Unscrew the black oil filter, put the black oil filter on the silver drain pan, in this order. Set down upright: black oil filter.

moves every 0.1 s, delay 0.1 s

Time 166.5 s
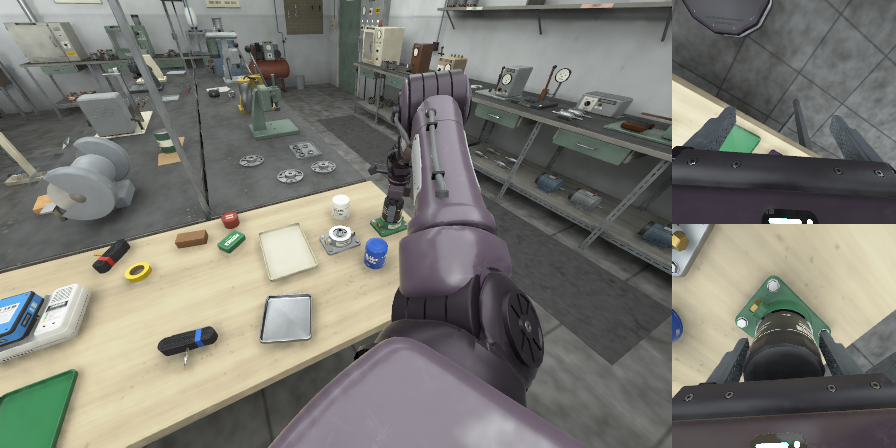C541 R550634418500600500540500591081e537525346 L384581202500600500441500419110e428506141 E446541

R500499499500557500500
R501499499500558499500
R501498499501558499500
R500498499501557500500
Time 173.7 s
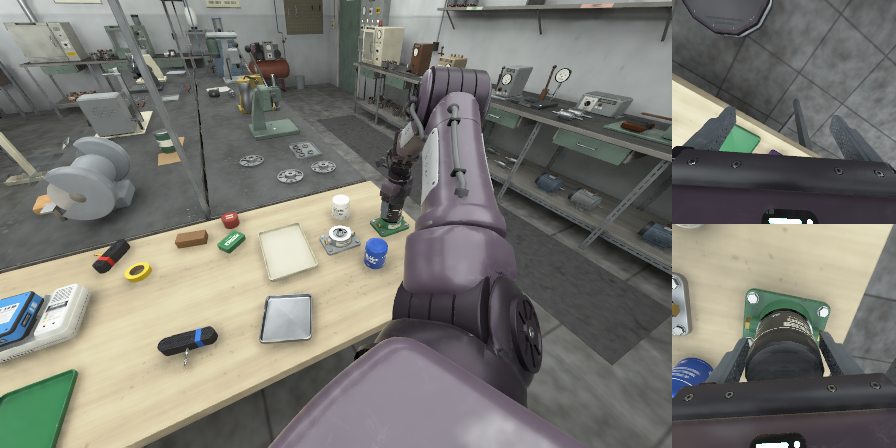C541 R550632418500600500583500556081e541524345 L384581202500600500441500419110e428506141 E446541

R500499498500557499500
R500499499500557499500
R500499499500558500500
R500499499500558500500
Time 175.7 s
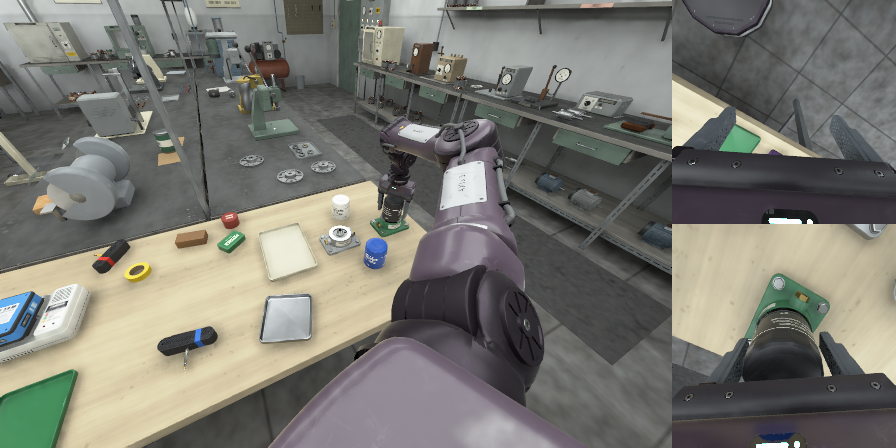C541 R550633418500600500419500558081e557544346 L384581202500600500441500419110e428506141 E446541

R499498498501505500460
hold
R501498498500500501500
R500499499500500501460
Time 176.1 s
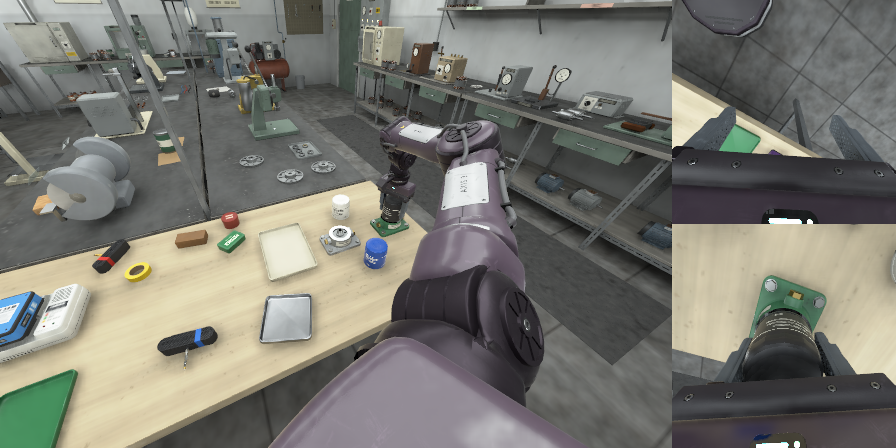C541 R550633418501600500425500566068e557545346 L384581202500600500441500419110e428506141 E446541

R500499499500496500490
R500498499500475500490
R500498499500453500490
R500497499500443500500
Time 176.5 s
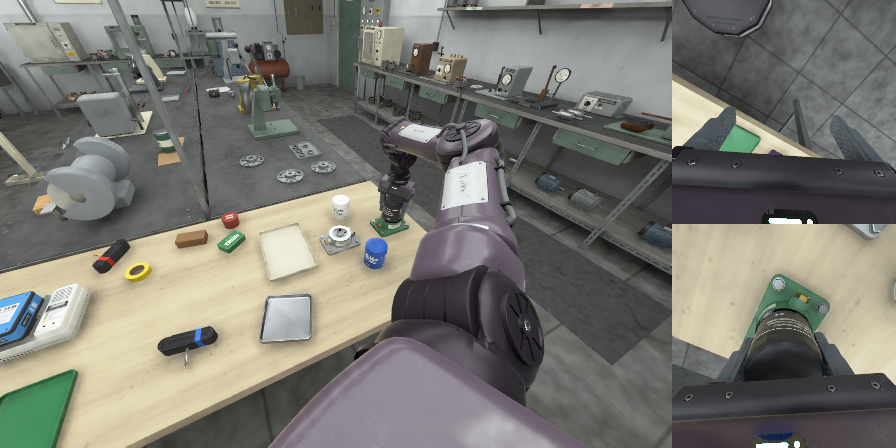C541 R550633418500600500411500545068e557544346 L384581202500600500441500419110e428506141 E446541

R500496499500441500500
R499496499500441500500
R499495499500441500500
R499494499500441500500
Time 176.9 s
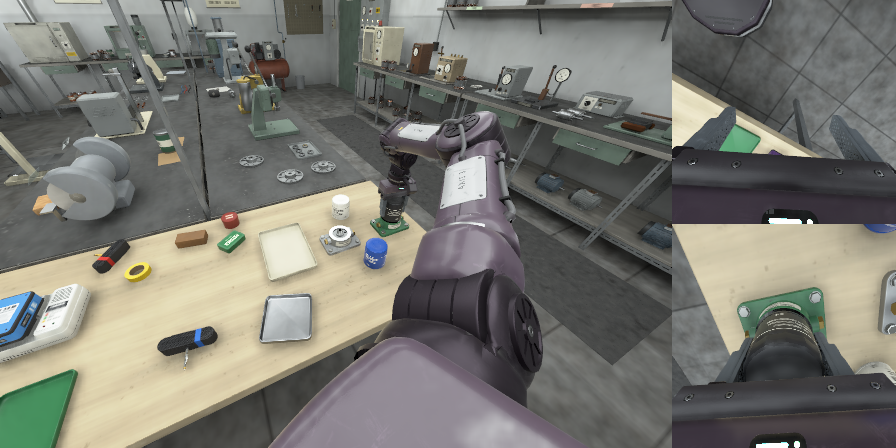C541 R550633418500600500409500458068e557541345 L384581202500600500441500419110e428506141 E446541

R499494499500441500500
R499494499500441500500
R499494499500441500500
R499494499500441500500
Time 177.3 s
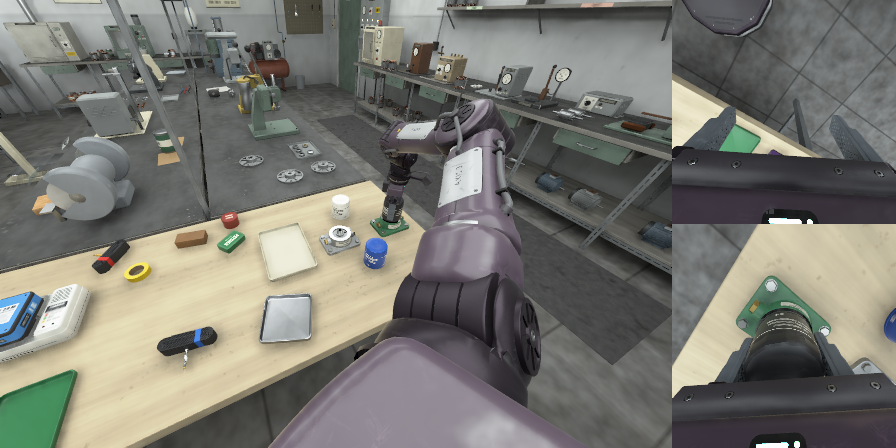C541 R550633418500600500476500403068e555537345 L384581202500600500441500419110e428506140 E446541

R499494499500442500500
R499494499500442500500
R499494499500442500500
R499494499500441500500
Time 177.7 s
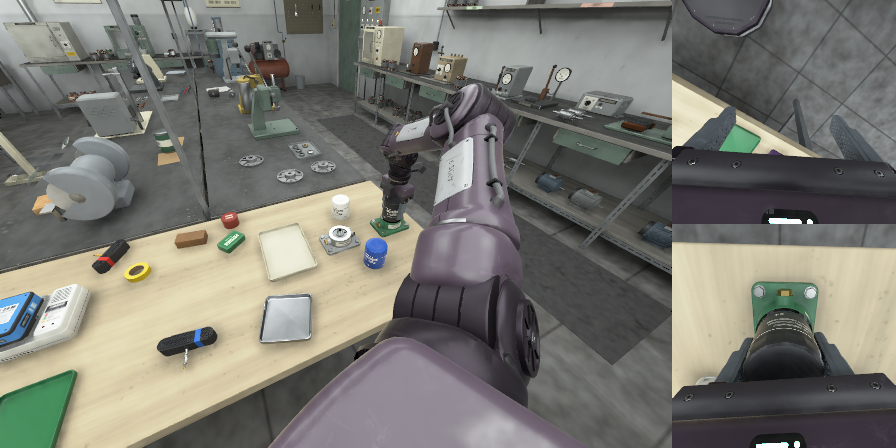C541 R550633418500600500561500421068e552532344 L384581202500600500441500419110e428506140 E446541

R499494499500442500500
R500494499500442500500
R500494499500442500500
R500494499500442500500
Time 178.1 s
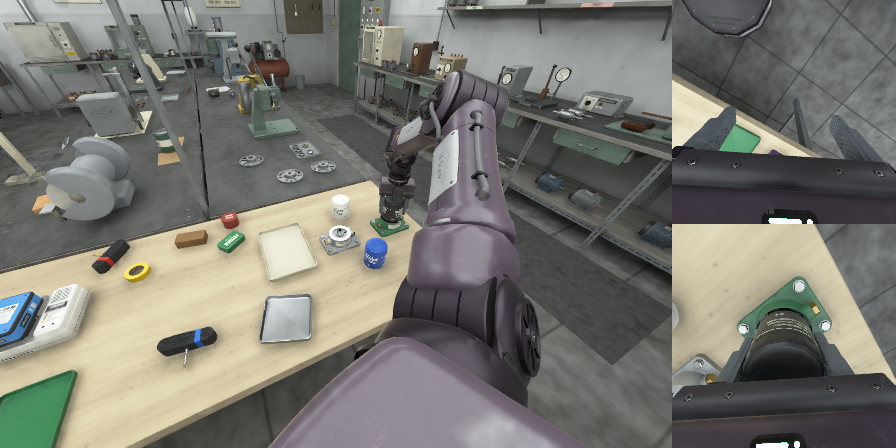C541 R550633418500600500600500499068e547527344 L384581202500600500441500419110e428506140 E446541

R500494499500442500500
R500494499500442500500
R500494499500442500500
R500494499500442500500
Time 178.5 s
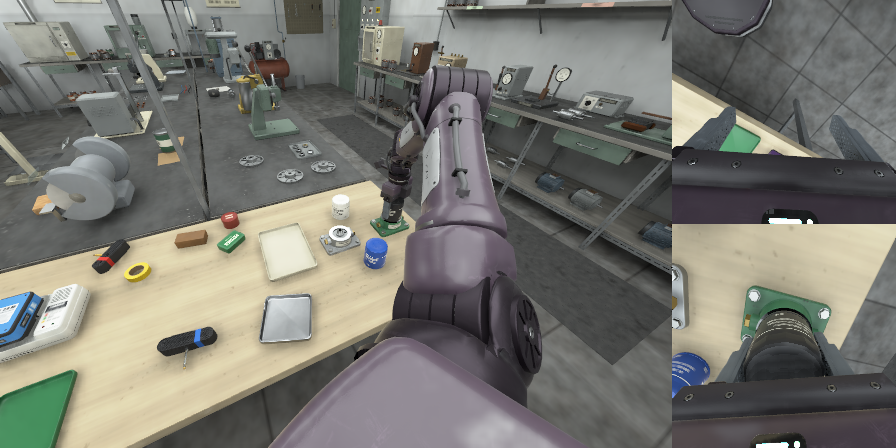C541 R550633418500600500563500578068e541524344 L384581202500600500441500419110e428506140 E446541

R500494499500442500500
R500494499500442500500
R500494499500444500500
R500494499500454500500
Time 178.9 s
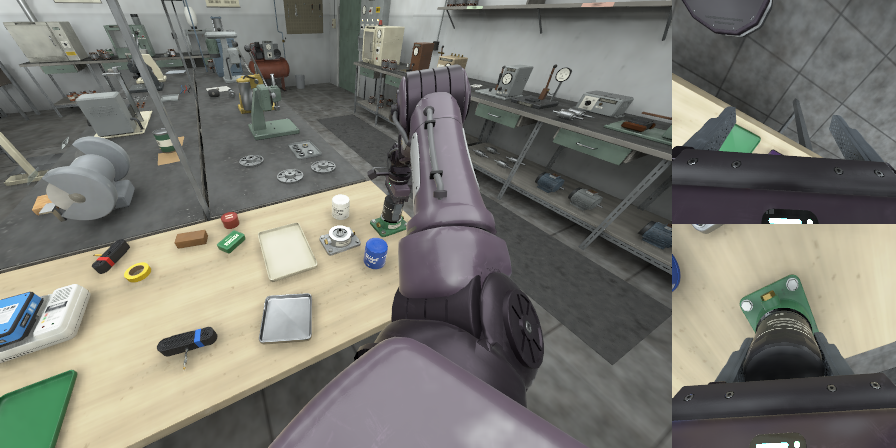C541 R550633417500600500479500598068e535524345 L384581201500600500441500419110e428506140 E446541

R500494499500466500500
R500494499500482500500
R500494499500494500500
hold
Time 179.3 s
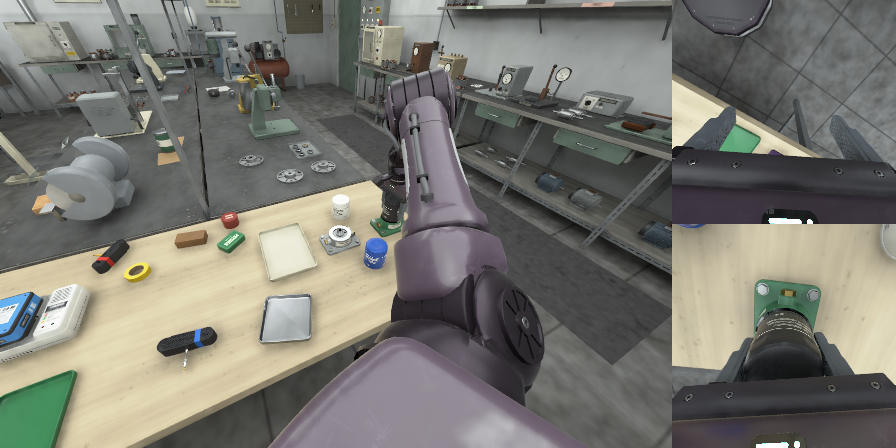C541 R550633417500600500440500580068e532526346 L384581201500600500441500419110e428506140 E446541

hold
R500494499500501500514
R500494499500501500513
hold
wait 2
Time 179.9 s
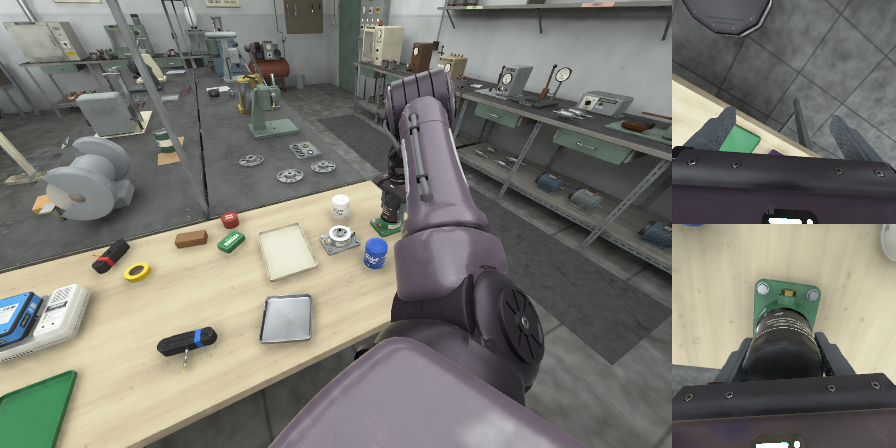C541 R549632418500600501439500580077e532526346 L384581202500600500441500419110e428506140 E446541

hold
R502501498500514500500
R501501499500538500500
R500500499500554500500
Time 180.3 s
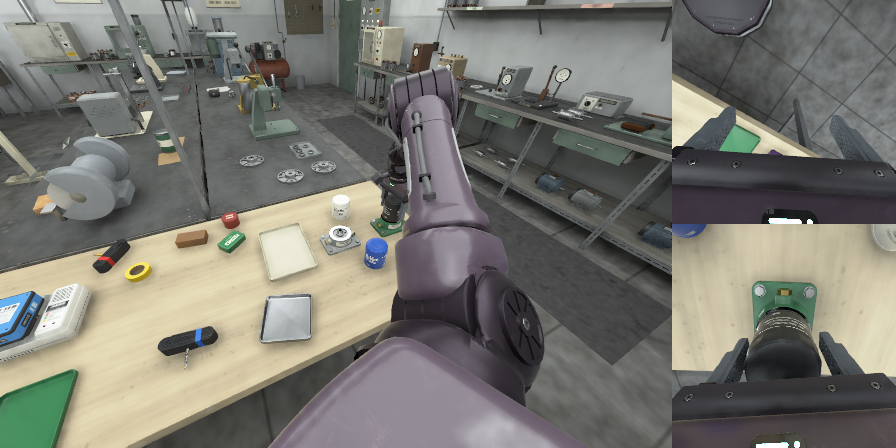C541 R550631418500600500454500589081e533526346 L384581202500600500441500419110e428506141 E446541

R500499498500558500500
R500499497500557500500
R501499498501558500500
R501499499501558500500
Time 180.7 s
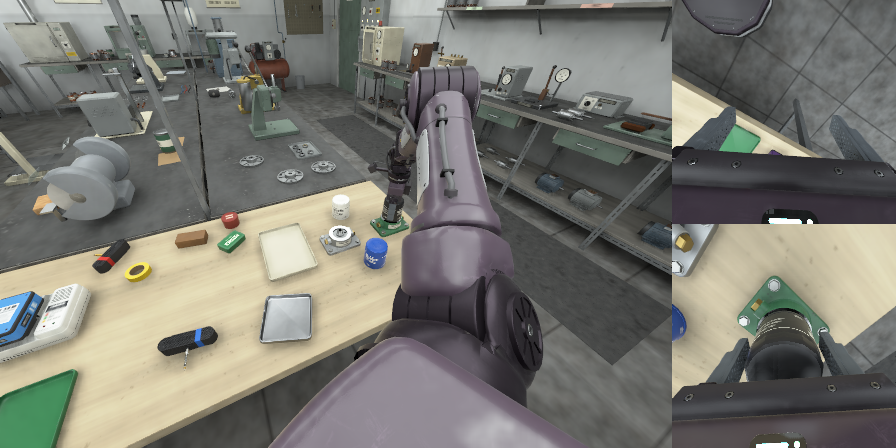C541 R550632418500600500540500592081e538524345 L384581202500600500441500419110e428506141 E446541

R500499499500557500500
R500499499500557500500
R500498499500558500500
R500498499500558500500
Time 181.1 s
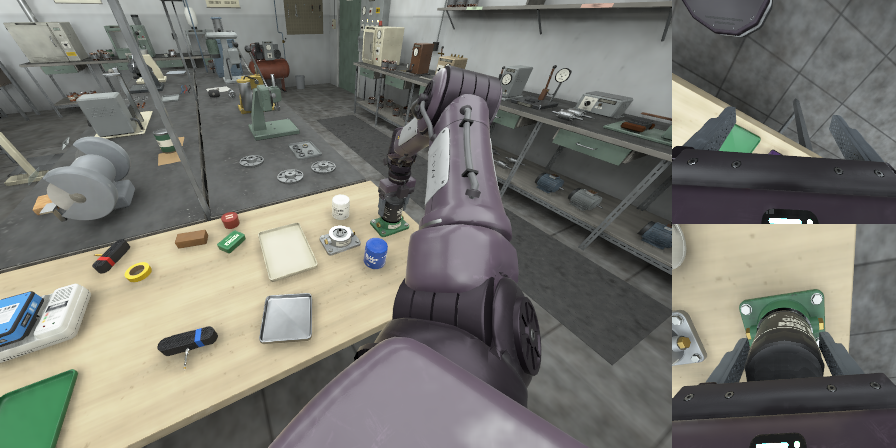C541 R550632418500600500597500526081e545525344 L384581202500600500441500419110e428506141 E446541

R501499498500557499500
R501499498500557499500
R500499498500558500500
R500499499500558500500e505510502
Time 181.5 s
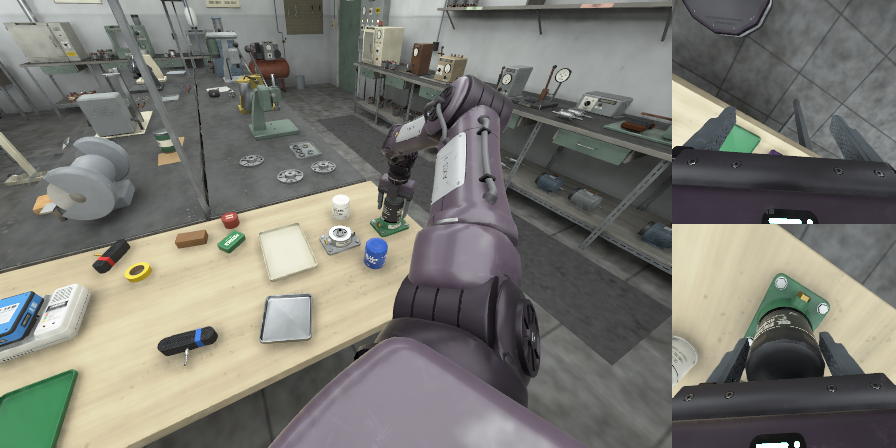C541 R550632418500600500581500441081e550529344 L384581202500600500441500419110e428506141 E446541

R500499499500557500500
R501499499500557500500
R501499498500558500500
R500499498500558500500
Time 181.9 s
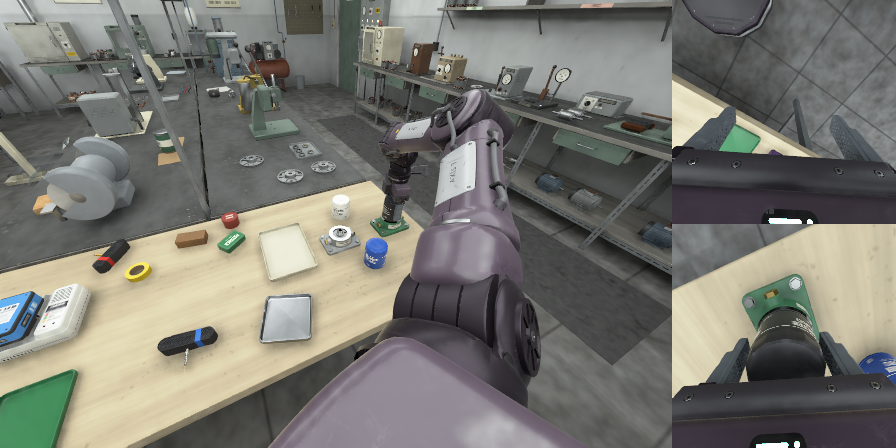C541 R550632418500600500504500400081e553534345 L384581202500600500441500419110e428506141 E446541

R500499498500558500500
R500499498500558500500
R500499498500558500500
R500499498500557500500
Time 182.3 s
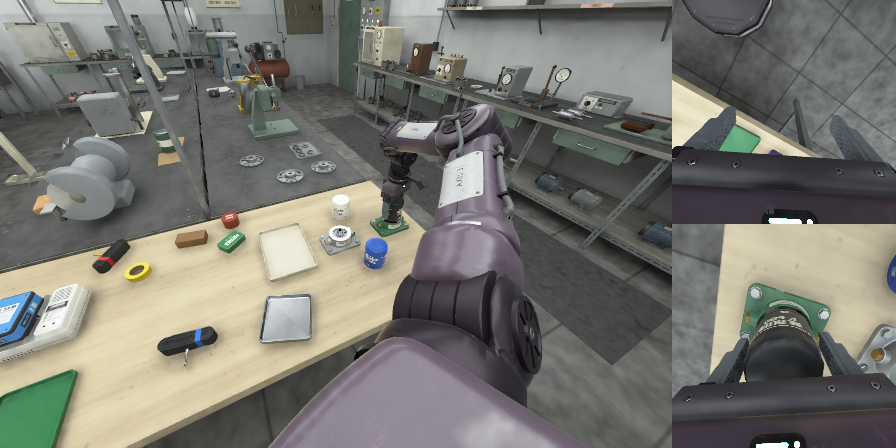C541 R550632418500600500424500435081e556539345 L384581202500600500441500419110e428506141 E446541

R501499498500557500500
R501499499500558500500
R500499498500558500500
R500499498500552500500
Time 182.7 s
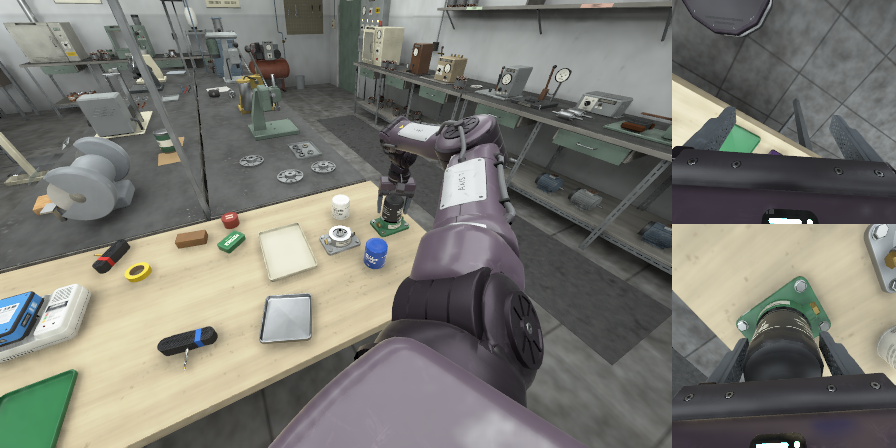C541 R550632418500600500402500518081e557542346 L384581202500600500441500419110e428506141 E446541

R500499498500541500500
R500499498500526500460
R500499499500511500460
R500498499501502500460
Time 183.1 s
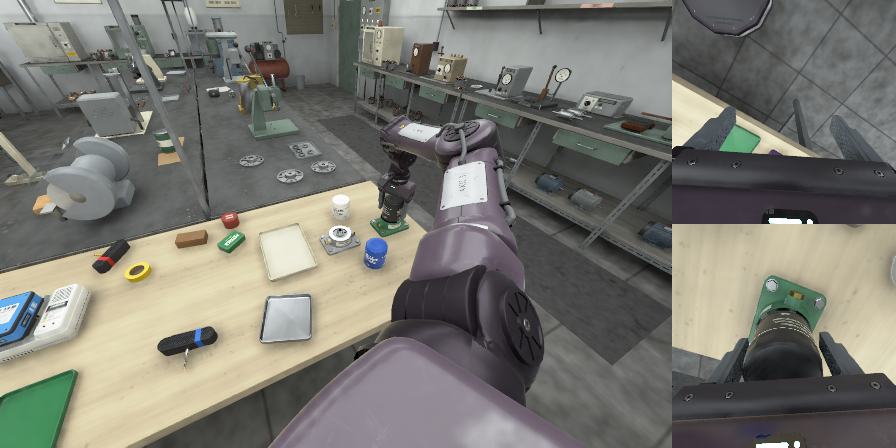C541 R550633418500600500425500566081e557544346 L384581202500600500441500419110e428506141 E446541

R500498498
R501499498500500500460
R500499499500500500490
R499498499500486500490
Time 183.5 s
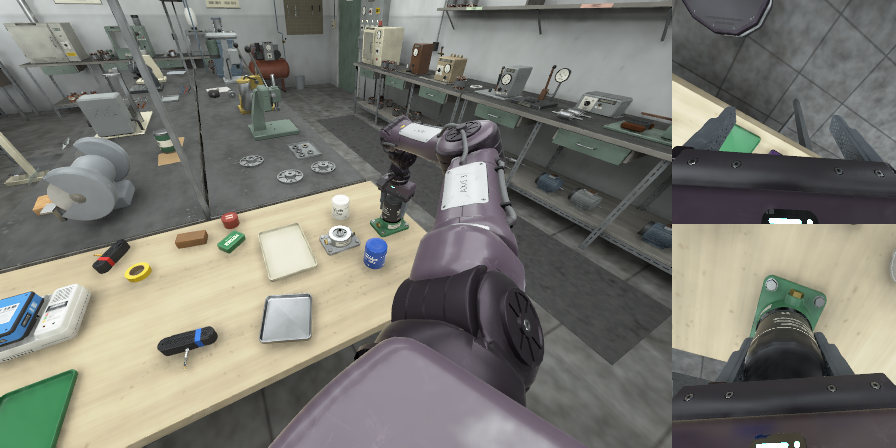C541 R550632418500600500425500566068e557544346 L384581202500600500441500419110e428506141 E446541

R499498499500463500490
R499497499500447500500
R500496499500441500500
R499496499500440500500
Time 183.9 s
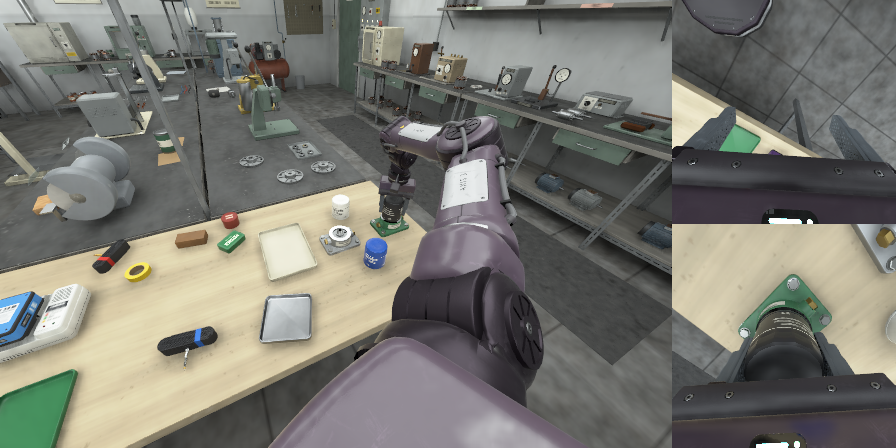C541 R550632418500600500401500513068e557543346 L384581202500600500441500419110e428506141 E446541

R499495499500441500500
R499494499500441500500
R499494499500441500500
R499494499500441500500
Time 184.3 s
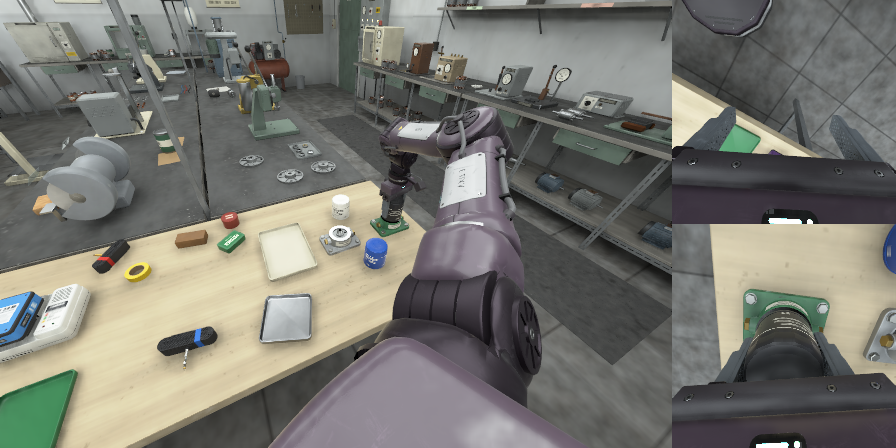C541 R550632418500600500428500431068e557539345 L384581202500600500441500419110e428506140 E446541

R500493499500441499500
R500493499500440499500
R500494499500441499500
R500494499500442499500
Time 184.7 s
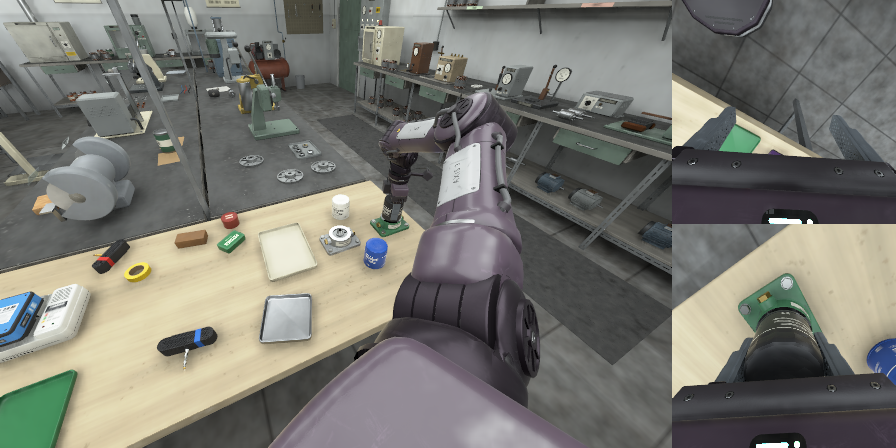C541 R550632418500600500510500401068e555534344 L384581202500600500441500419110e428506140 E446541

R500494499500442499500
R500494499500442499500
R500494499500441499500
R500494499500442500500
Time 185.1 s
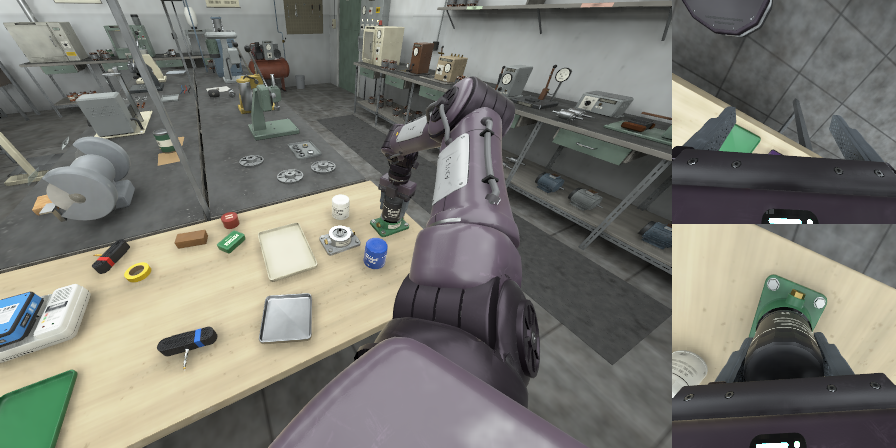C541 R550632418500600500584500446068e551529344 L384581202500600500441500419110e428506140 E446541

R500494499501442500500
R500494499501442500500
R500494500501442500500
R500494500501442500500
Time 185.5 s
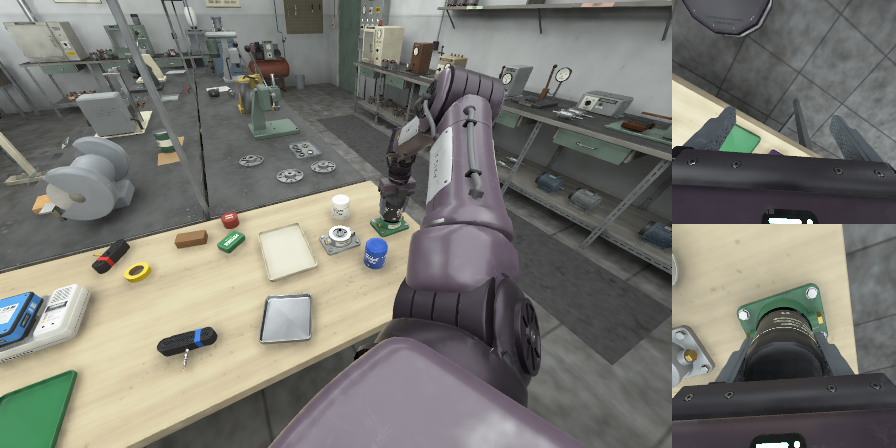C541 R550632417500600500595500532068e545525344 L384581202500600500441500419110e428506140 E446541

R499494500501442500500
R499494499500442500500
R499494499500442500500
R499494499500442500500
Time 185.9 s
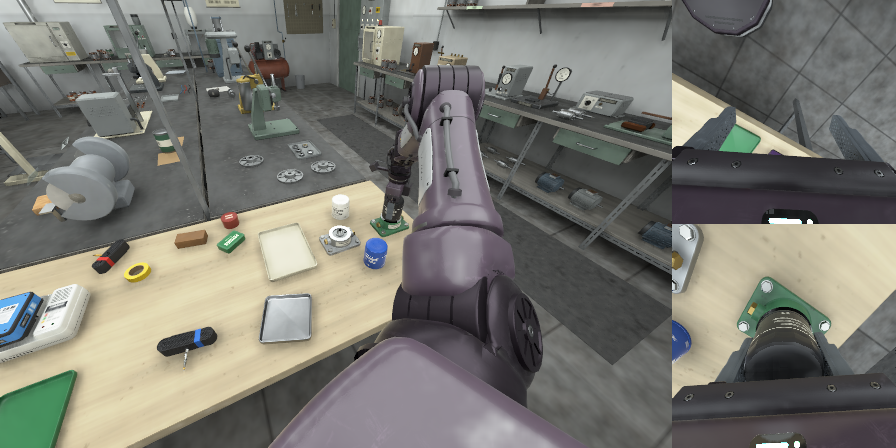C541 R550632417500600500534500594068e539524344 L384581202500600500441500419110e428506140 E446541

R499494499500442500500
R499494499500448500500
R499494499500459500500
R499494499500474500500
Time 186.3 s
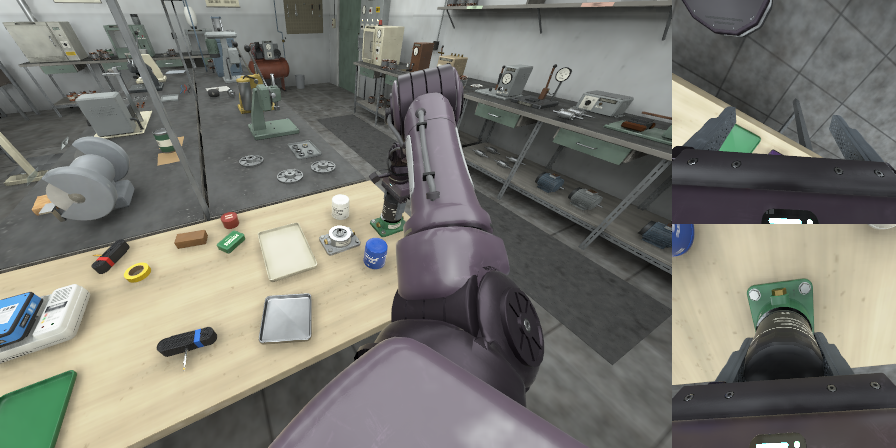C541 R550632417500600500454500589068e533525345 L384581201500600500441500419110e428506140 E446541

R499494499500489500500
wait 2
R499494499500501500514
R499494499500501500513
hold
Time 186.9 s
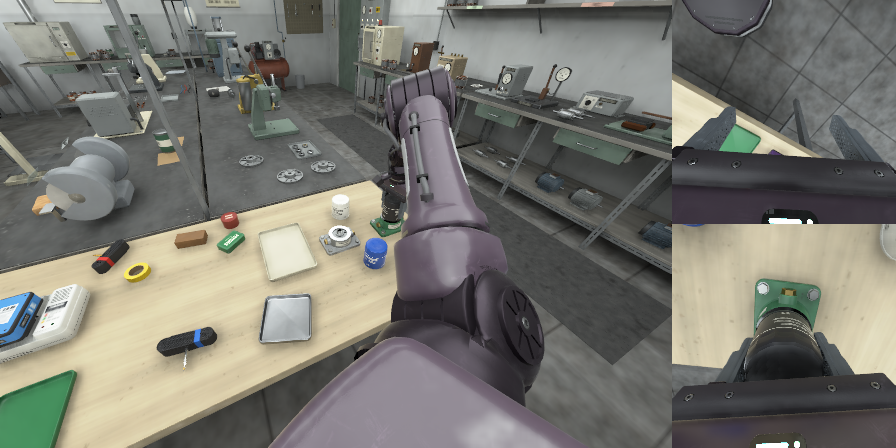C541 R550632417500600500440500580068e531526346 L384581201500600500441500419110e427506140 E446541

hold
hold
hold
R503501498499505500500
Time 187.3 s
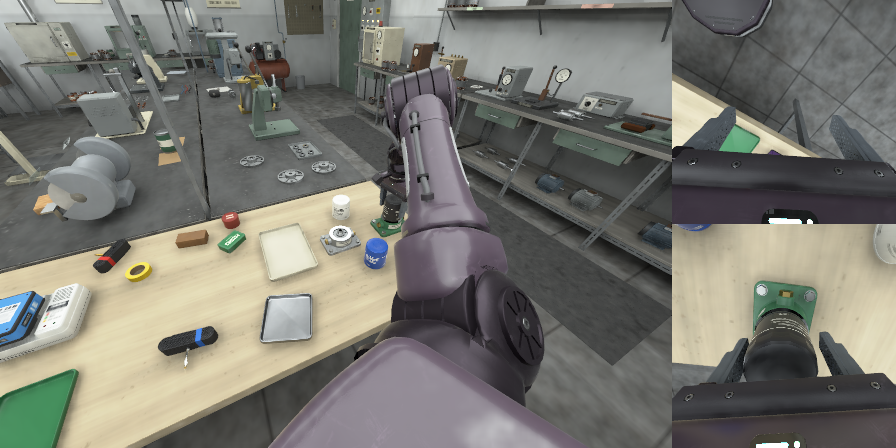C541 R549630418500600500440500580081e532525346 L384582202500600500441500419110e428506141 E446541

R503501499500525500500
R501500499500547500500
R499499498500557500500
R500498498501558500500
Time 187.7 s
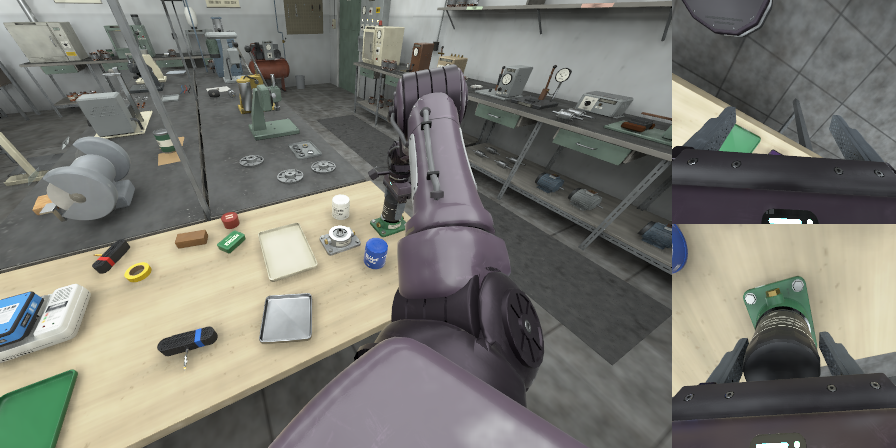C541 R550631418500600500485500599081e534525346 L384581202500600500441500419110e428506140 E446541

R500499498501557500500
R500499498500558500500
R501499498500558500500
R500499499501557500500
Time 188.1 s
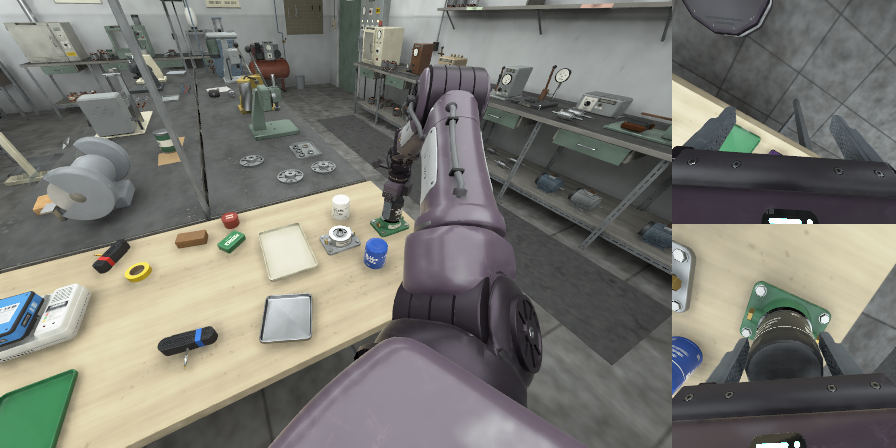C541 R550631418500600500568500573081e541524345 L384581202500600500441500419110e428506141 E446541

R500499499500557500500
R500499499500558500500
R500499499500558499500
R501499499500557499500
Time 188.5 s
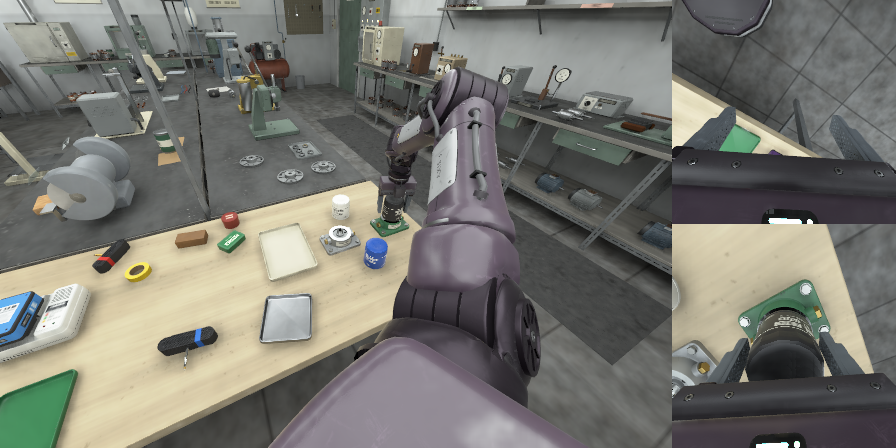C541 R550631418500600500600500492081e547526344 L384581202500600500441500419110e428506141 E446541

R501499498500557500500
R500499498500558500500
R500498499500558500500
R501499499500558500500
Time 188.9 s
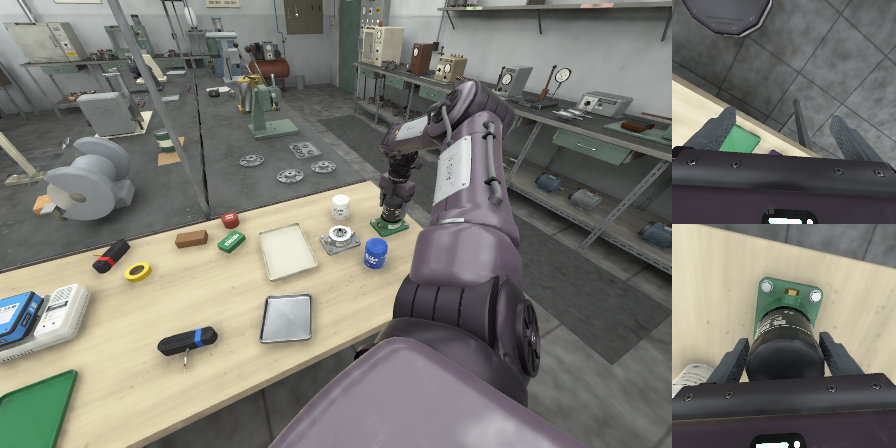C541 R550631418500600500556500417081e551531345 L384581202500600500441500419110e428506141 E446541

R500499498500557500500
R500499498500557499500
R500499498500558499500
R500499498500558500500
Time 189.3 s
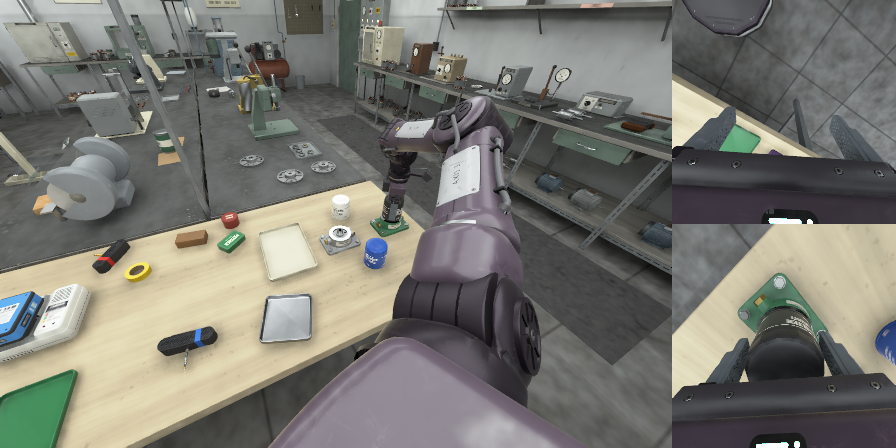C541 R550631418500600500471500404081e554536345 L384581202500600500441500419110e428506141 E446541

R501499498500558500500
R501499498500558500500
R500499498501557500500
R500499498501558500500
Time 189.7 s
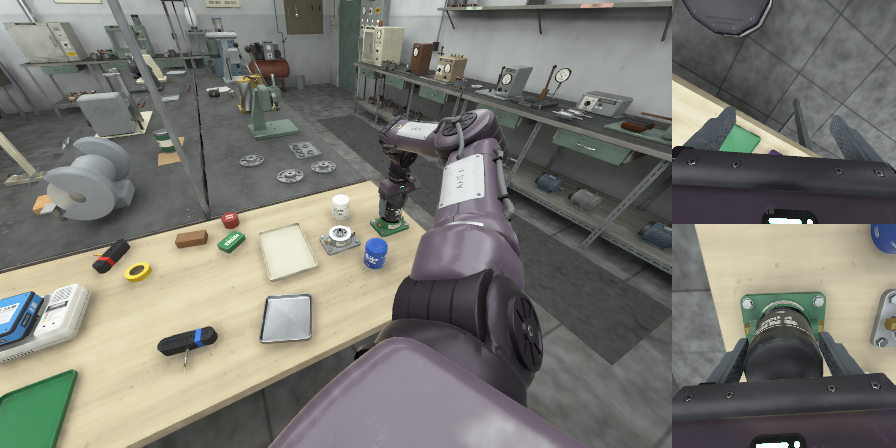C541 R550632418500600500407500463081e556540346 L384581202500600500441500419110e428506141 E446541

R500499499500558500500
R501499498500556500500e497500501
R500499498500546500500
R499498498500534501460
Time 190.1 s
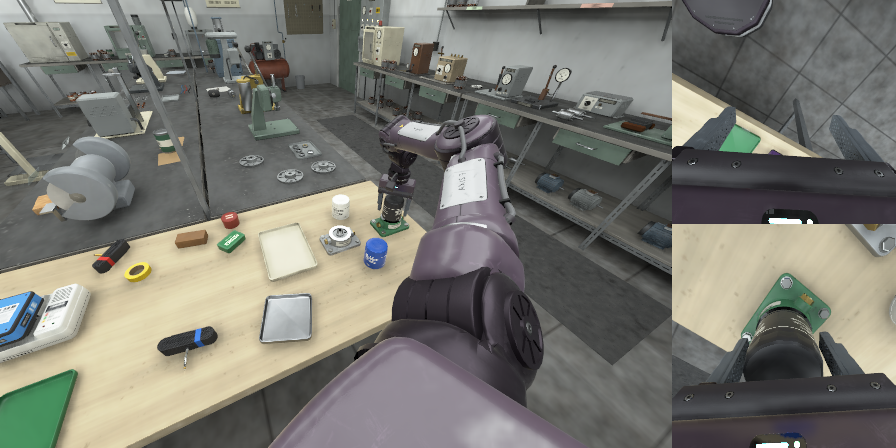C541 R550632418501600500411501546081e557542346 L384581202500600500441500419110e428506141 E446541

R500499498500519500460
R501499499501506500460
hold
hold
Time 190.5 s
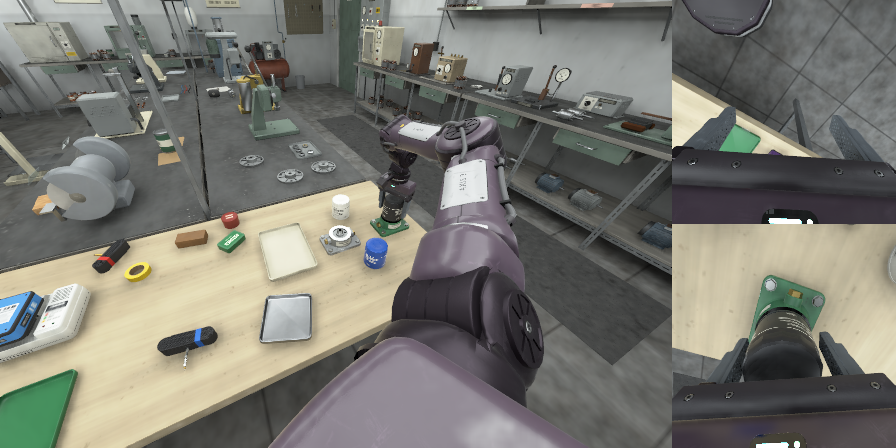C541 R550632418500600500425500567074e557543346 L384581202500600500441500419110e428506141 E446541

R499498498500499500460
R499498498500495500490
R499498498500475500490
R499497498500453500490
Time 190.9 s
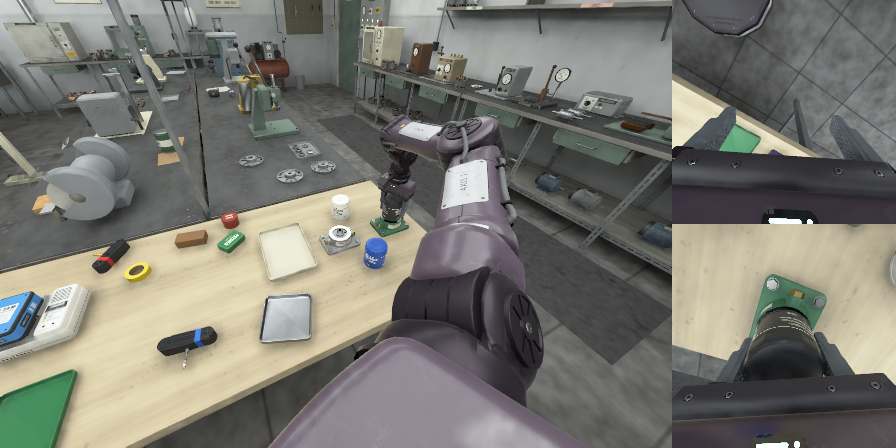C541 R550632418500600500420500560068e557543346 L384581202500600500441500419110e428506141 E446541

R499496498500443500500
R499496498500441500500
R499495498500441500500
R500494498500442500500
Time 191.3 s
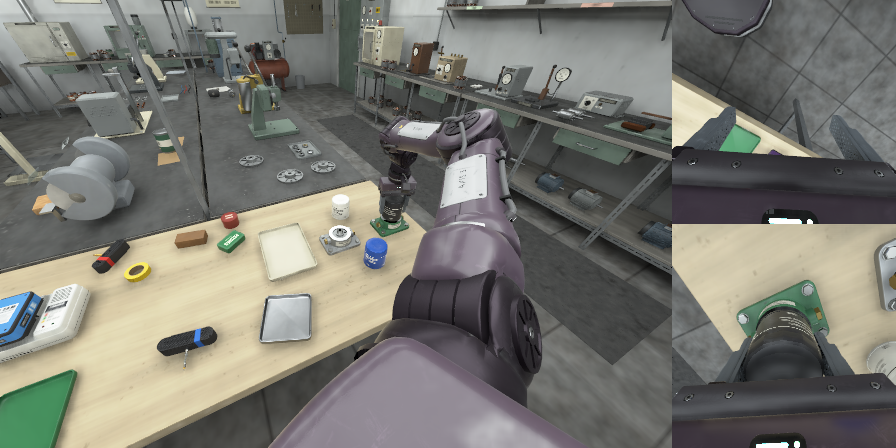C541 R550632418500600500402500479068e557540345 L384581202500600500441500419110e428506140 E446541

R500494498500442500500
R500493498500442500500
R500493499500442500500
R500493499500442500500
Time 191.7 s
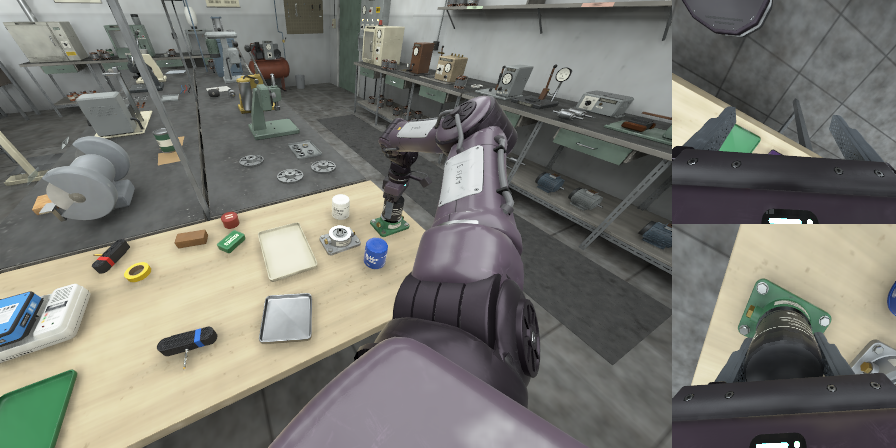C541 R550632418500600500456500410068e555536344 L384581202500600500441500419110e428506140 E446541

R500493499500442499500
R500493499500442499500
R500493499500442499500
R500493499500442500500
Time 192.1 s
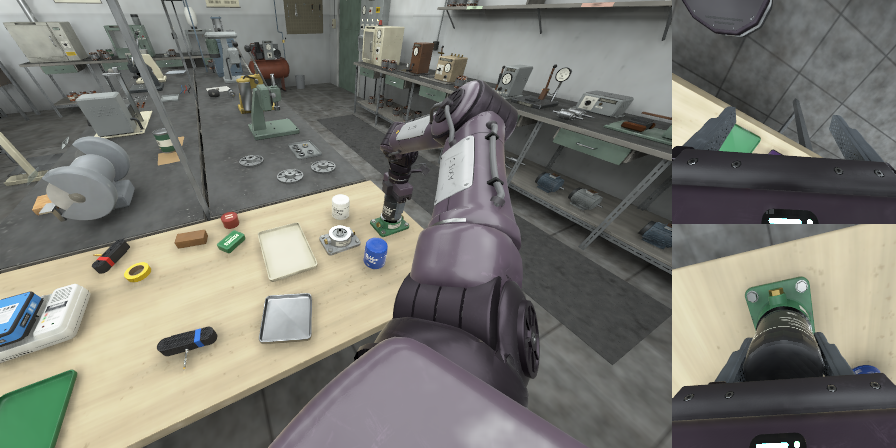C541 R549632418500600500542500409068e552530344 L384581202500600500441500419110e428506140 E446541

R500493499500442500500
R500493500500442500500
R500493500500442500500
R500493500501442500500
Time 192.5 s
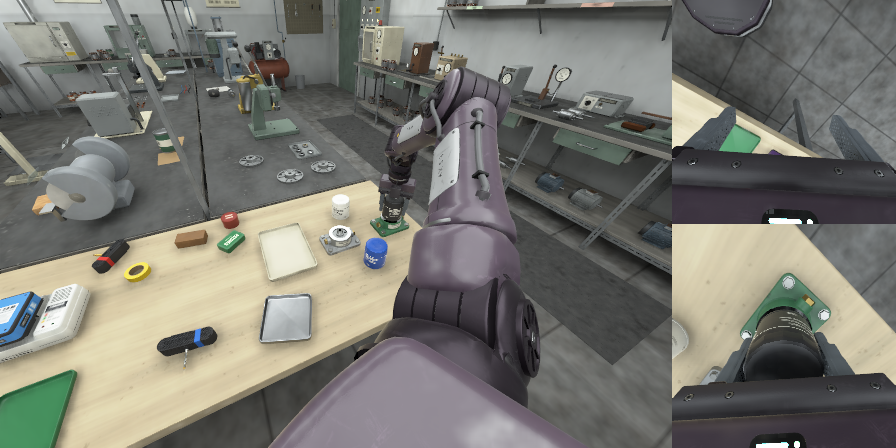C541 R550632417500600500597500476068e547526344 L384581202500600500441500419110e428506140 E446541

R500493500501442500500
R500493500500442500500
R499493500500441500500
R499493500500442500500
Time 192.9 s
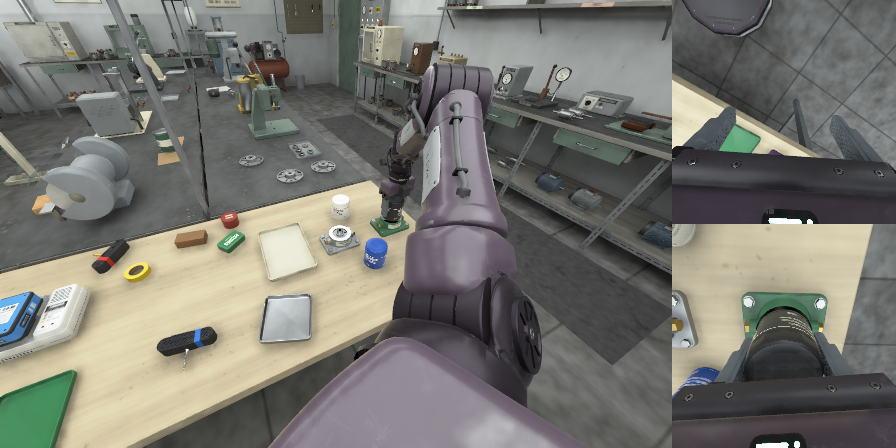C541 R550631417500600500579500561068e541523344 L384581202500600500441500419110e428506140 E446541

R499493500500442500500
R499493500500442500500
R499493499500442500500
R499493499500443500500
